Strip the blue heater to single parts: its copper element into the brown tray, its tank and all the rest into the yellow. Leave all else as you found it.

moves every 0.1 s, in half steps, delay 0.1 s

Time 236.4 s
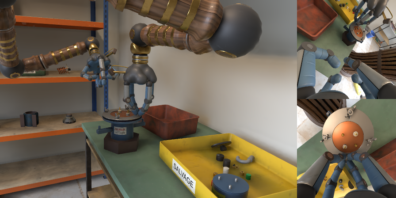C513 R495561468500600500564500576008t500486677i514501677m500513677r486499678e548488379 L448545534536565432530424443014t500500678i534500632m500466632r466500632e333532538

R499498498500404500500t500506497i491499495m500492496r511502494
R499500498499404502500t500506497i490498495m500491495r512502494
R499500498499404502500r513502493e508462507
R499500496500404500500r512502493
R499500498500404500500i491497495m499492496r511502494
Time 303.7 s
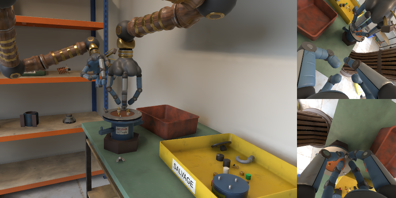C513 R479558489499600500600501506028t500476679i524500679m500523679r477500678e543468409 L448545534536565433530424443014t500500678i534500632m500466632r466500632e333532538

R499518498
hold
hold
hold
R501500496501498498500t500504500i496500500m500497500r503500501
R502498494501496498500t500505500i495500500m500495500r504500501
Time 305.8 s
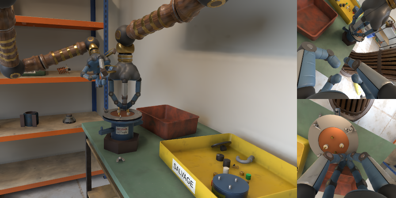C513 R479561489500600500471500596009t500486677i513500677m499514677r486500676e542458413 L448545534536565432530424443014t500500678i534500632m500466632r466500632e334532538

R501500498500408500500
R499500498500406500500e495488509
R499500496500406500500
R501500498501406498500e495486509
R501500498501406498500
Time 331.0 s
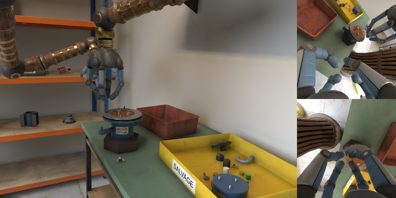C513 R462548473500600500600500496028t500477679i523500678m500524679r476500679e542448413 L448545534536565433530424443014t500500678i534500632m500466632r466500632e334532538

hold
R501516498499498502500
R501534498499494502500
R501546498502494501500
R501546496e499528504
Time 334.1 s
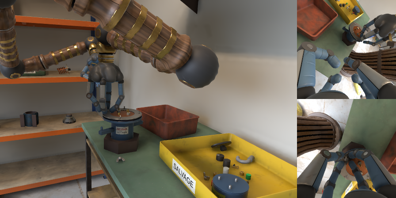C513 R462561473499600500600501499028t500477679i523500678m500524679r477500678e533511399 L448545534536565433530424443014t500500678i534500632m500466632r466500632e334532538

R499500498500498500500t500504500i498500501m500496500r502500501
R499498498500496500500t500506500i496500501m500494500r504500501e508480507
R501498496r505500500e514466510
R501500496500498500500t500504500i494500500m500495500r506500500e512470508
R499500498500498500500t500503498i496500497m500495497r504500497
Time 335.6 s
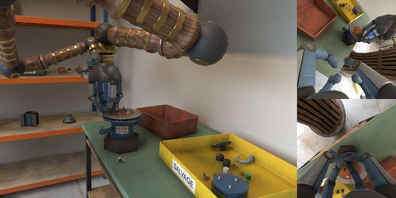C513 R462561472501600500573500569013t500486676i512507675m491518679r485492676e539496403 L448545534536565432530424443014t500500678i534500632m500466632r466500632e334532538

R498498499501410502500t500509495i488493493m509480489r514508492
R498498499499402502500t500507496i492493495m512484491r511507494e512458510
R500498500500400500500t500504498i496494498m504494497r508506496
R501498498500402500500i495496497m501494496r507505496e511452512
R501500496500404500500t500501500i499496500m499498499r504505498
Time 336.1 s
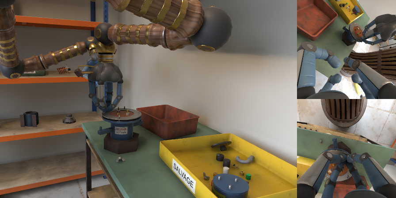C513 R462561473500600500492500600004t500488675i511504674m496512676r488494675e541485406 L448546534536565432530424443014t500500678i534500632m500466632r466500632e334532538

R501500496500402500500t501499501i502496501m501500500r502504499
R501500498500402500500t501499501i503495502m501500500r501504499e505460512
R501500498500404500500
R501500496500404500500t501501500i501496501m500498499e503460511
R501502496500402500500t501501500r502502500
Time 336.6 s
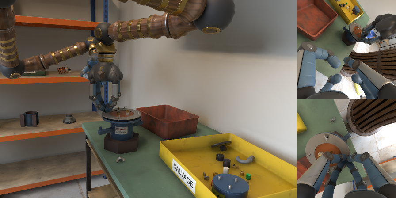C513 R462561473500600500416500554008t500487676i512504675m497514676r487496675e543474409 L448545534536565432530424443014t500500678i534500632m500466632r466500632e334532538

R501502496500402500500t501501500e501464511
R501502496500404500500t501501499r503500499
R501502496500404500500t500501500i502496502m499497499r502504499e499468510
R501502496500402500500i500496501m499496499r504504498
R503502497500402500500e497466512
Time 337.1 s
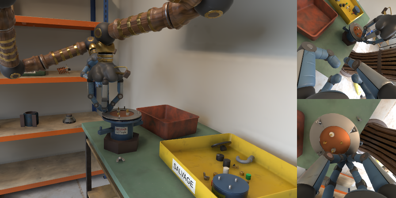C513 R462561473500600500406500465008t500487677i512505675m497514677r487497676e542465412 L448545534536565432530424443014t500500678i534500632m500466632r466500632e334532538

R503502497499404502500i499495500
R502502499499404502500t501501499i499495500m499495498
R502502499502404501500t501502499i498495499m499494497r505503498e495474509
R502502499502404501500t501502499i497495499r506503497
R502502499500402500500t501503499i496495498m498492496r507503497e495472511
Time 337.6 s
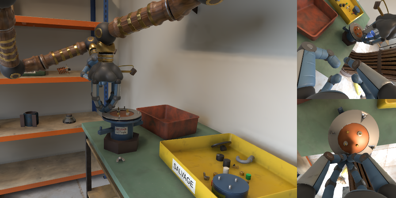C513 R462561472500600500471500404007t500488677i511505675m496514677r486497677e542456415 L448545534536565432530424443014t500500678i534500632m500466632r466500632e334532538

R501502498500402500500t501503498r507503496
R501502498502408501500t501503498i496495498e496474507
R501502496502440501500t501503498
R501502498500478500500t501503499i495495498
R501502498t501503499i496496498r507504497
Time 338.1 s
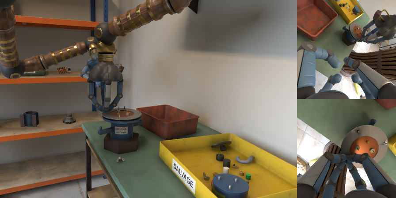C513 R462561473500600500535500406006t500488676i510504675m495513677r486496676e540450417 L448545534536565433530424443014t500500678i534500632m500466632r466500632e334532538

Rt501502500i497496499m500495497r505504498
Rt501501499i499496499m500496498r503503498
R499506498500504500500t500501500i499499500m500499499r502501499
R497508497501508498500t500500499i501500500m500501500r500500499
R497506497501508498500t500499500r499500500
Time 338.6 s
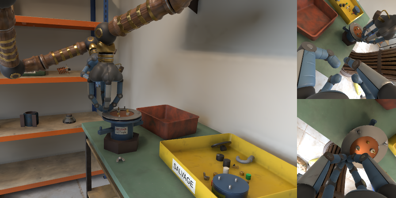C513 R462561473500600500533500405008t500487677i510505675m496514677r486496677e540451417 L448545534536565433530424443014t500500678i534500632m500466632r466500632e334532538

R497504495500506500500t500498500i502499500m500501500r498500500
R497494495500512500500t500497500i503499500m500502499r497500500
R497482495500518500500t500493500i507499501m500506500r494500500
R499476498500526500500t500492501i511497503m502508501r494502501
R499478498500536500500i509497504m503508502r495503502
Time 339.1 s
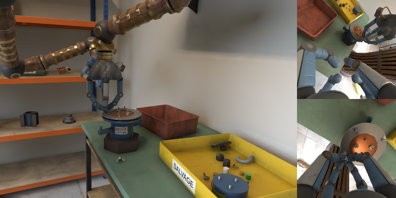C513 R462558472501600500519500402020t500481677i517504675m496520677r480496677e541450416 L448545534536565432530424443014t500500678i534500632m500466632r466500632e334532538

R499488498502560501500i506497503m503504501r496503502
R499496498502582501500t500498501i503498502e504518493
R501500496500592500500m501500500
R501498498500596500500e504522495
R499498498500596500500
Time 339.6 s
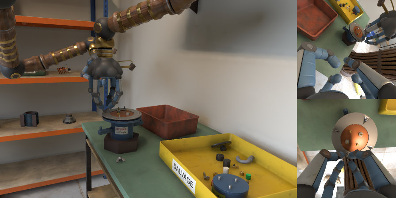C513 R462556472500600500447500415028t500477678i523501678m499524679r477499678e542454414 L448545534536565433530424443014t500500678i534500632m500466632r466500632e334532538

R499500498500596500500e504528493
R499500498500596500500
R499500498500596500500e504524493
R499500498500596500500
R499500496500596500500
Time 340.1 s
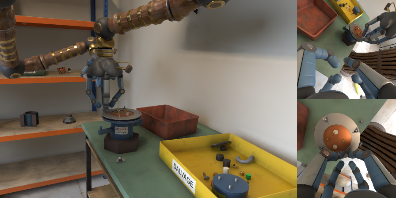C513 R462556472500600500400500490028t500477679i523500678m499524679r477499678e543462412 L448545534536565433530424443014t500500678i534500632m500466632r466500632e334532538

R501500498500596500500e502526492
R501498498500594500500
R499498498500594500500
R499500496500596500500
R499500496500596500500e497528495
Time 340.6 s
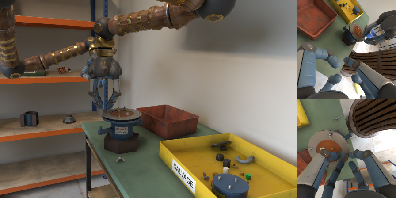C513 R462556472500600500431500573028t500477679i523500678m499524679r477499678e543471409 L448545534536565433530424443014t500500678i534500632m500466632r466500632e334532538

R499500498500596500500
R499498498501596498500
R499500498500596500500e496536493
R501500498500596500500
R501500498500596500500
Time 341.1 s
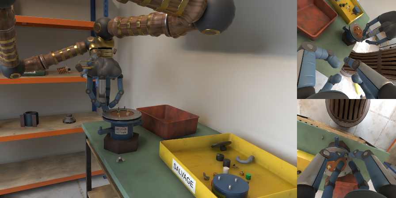C513 R462556472500600500516500599028t500477679i523500678m499524679r477499678e542480407 L448545534536565433530424443014t500500678i534500632m500466632r466500632e334532538

R499498496500594500500e494538492
R499498496501594498500
R499500498501596498500e492538493
R499500498500596500500
R501500498502594501500e491540489
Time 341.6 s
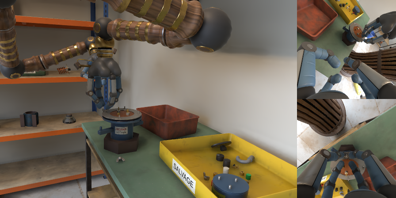C513 R462556472500600500588500548028t500477679i523500678m499524679r477499678e540491405 L448545534536565432530424443014t500500678i534500632m500466632r466500632e334532538

R499508496500570500500
R499518498500534500500
R501522498501510498500
R499520498
R499512498
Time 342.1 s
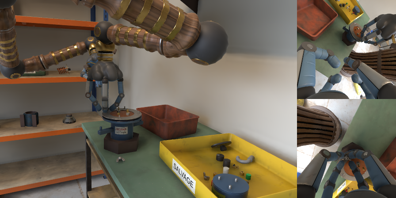C513 R462561472500600500599500516028t500477679i523500678m499524679r477499678e538497403 L448545534536565433530424443014t500500678i534500632m500466632r466500632e334532538

R499504498
hold
Ri501499500
Ri500499501r500501501
R501500496t500504500i496500500m501496500r504501500
R501498496502498501500
R501498496501496502500t500505500i495500500m500495500r505501500
R501498496499496502500t500504500i496500500m500499500r504500500
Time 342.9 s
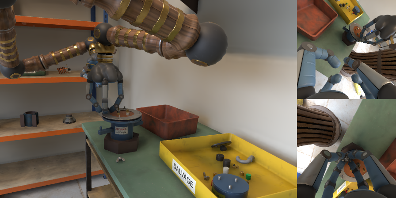C513 R462561472500600501598500517022t500480679i520500678m500521679r480500679e539497402 L448546534536565432530424443014t500500678i534500632m500466632r466500632e334532538

R499498498500486500500t500501499i499500499m500497498r502500499
R499498498501470498500t500503498i495500497m500493496r505500497e507478506
R499500498500446500500t500504497i493500496m501490495r507500496
R501500496500420500500t500506497i492500496m501490495r508500496e510460509
R501498498500404500500t500506497i493500496r507500496
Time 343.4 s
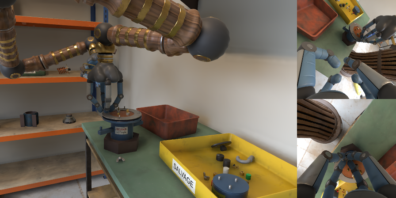C513 R462561472500600500588500547014t500483677i514500676m499516677r485500676e540491404 L448545534536565432530424443014t500500678i534500632m500466632r466500632e334532538

R499498498500402500500t500506497i492500496m501493497r508499496e511452513
R499498498500402500500t500506497i491501495m501493497r509499495
R501498498500402500500i491501495m501492496e507456512
R499498496499402502500m501493496
R499498496499402502500e506460508
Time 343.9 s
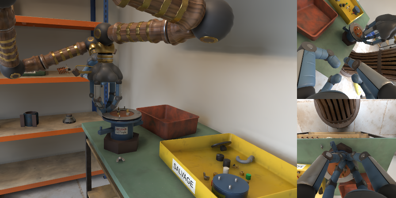C513 R462561472500600500514500599010t500485677i513499676m499514676r486500676e542479407 L448545534536565432530424443014t500500678i534500632m500466632r466500632e334532538

R501500498500402500500r509499494
R501500498500402500500e500460515
R501498498500402500500
R501500498502400501500e499464510
R501500498502400501500r508498496
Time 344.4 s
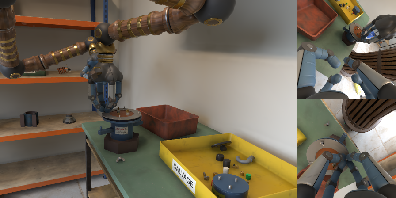C513 R462561472500600500429500570010t500485677i513499676m499514676r487500675e543468411 L448545534536565432530424443014t500500678i534500632m500466632r466500632e334532538

R501498498500402500500e499462512
R499500498500402500500
R501500498500402500500
R501500496500402500500e497468510
R499500496502404501500
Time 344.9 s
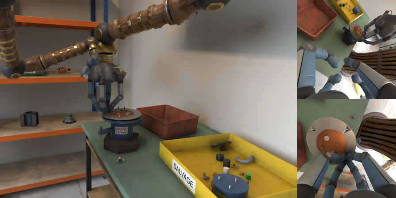C513 R462561472500600500401500484010t500485677i513499676m499514676r487500675e542459414 L448545534536565432530424443014t500500678i534500632m500466632r466500632e334532538

R499500498502406501500e495472509
R501500498500406500500
R501500498501406498500m502494497e492474514
R499500498500406500500
R499500498500406500500i491501495e495474509
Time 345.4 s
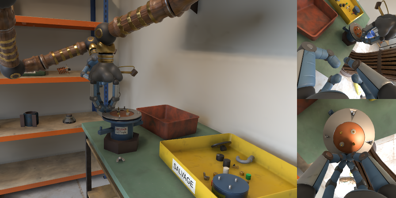C513 R462561472500600500452500413010t500485677i513499675m499514676r487500675e540451416 L448545534536565432530424443014t500500678i534500632m500466632r466500632e334532538

R501500496502406501500
R499500496502406501500r508497495e494478507
R499500498500416500500
R499500498500450500500
hold
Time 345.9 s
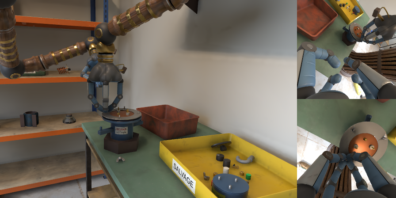C513 R462561472500600500531500405010t500485677i512499675m499514676r487500675e539446418 L448545534536565433530424443014t500500678i534500632m500466632r466500632e334532538

hold
Ri492502495m502495497r508498496
Rt500502499i496501498m501497499r504499498
R499500498500504500500t500499500i501500500m500501500r499500500
R499500498500506500500
R499498498500506500500t500498500i502500500m500502500r498500500
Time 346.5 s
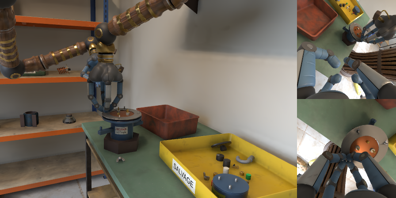C513 R462561472500600500532500405011t500484677i514499676m499515676r486500675e539446418 L448545534536565433530424443014t500500678i534500632m500466632r466500632e334532538

R499486498500510500500t500498500i502500500m500502500r498499500
R499476498500518500500t500497500i503500500m500503500r497499500
R499476498500526500500e501486496
R499482496500538500500t500497501i504500501m501504501r497500501e501490496
R499488498500560500500t500497501i505501502m501504502r495500502e504504495
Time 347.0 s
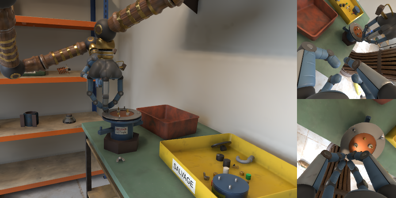C513 R462557472500600500515500401018t500481677i517499676m499518676r483500675e539443417 L448545534536565432530424443014t500500678i534500632m500466632r466500632e334532538

R499496498500582500500t500497502i505501503m501504502r495500503e506518493
R501500498500592500500t500497501i504501502m501503501r495500502
R501500498500594500500i503500501m500503501r497500502e506520493
R499498498500594500500m500502501
R499498498501594498500
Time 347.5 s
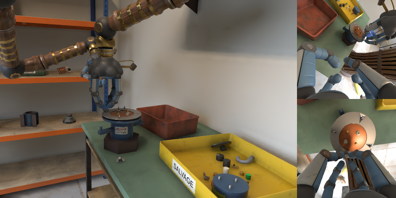C513 R462556472499600500440500420027t500477679i523500678m500523678r477500678e541448415 L448545534536565433530424443014t500500678i534500632m500466632r466500632e334532538

R499500496501594498500e503522497
R499500496500592500500
R501500498500592500500e504522495
R501498498500594500500
R499498498500594500500e504522495
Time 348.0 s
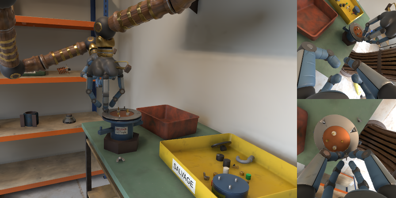C513 R462556472500600500400500496028t500477679i523500678m500524679r476500679e542455413 L448545534536565433530424443014t500500678i534500632m500466632r466500632e334532538

R499500498500594500500
R499500498500594500500e501524496
R499500496500594500500
R499498498500592500500e502526494
R499500498500592500500
